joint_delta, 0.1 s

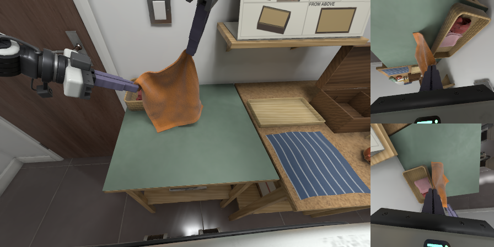R joints 129 21 -108 77 -58 78 -11, 545 -60 1113, 24 21 -95, -88 47 -12, 2. L joints 136 50 -146 107 -11 24 -77, 532 125 1010, 37 -73 -58, 92 37 13, 3. Torso joints 310. Base. Head -5 50. Camera 147 -7 1274, 64 -6 -77, -9 -100 0

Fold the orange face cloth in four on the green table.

R484549507560462431441498 L548444498455379565590498 T498 B500500500
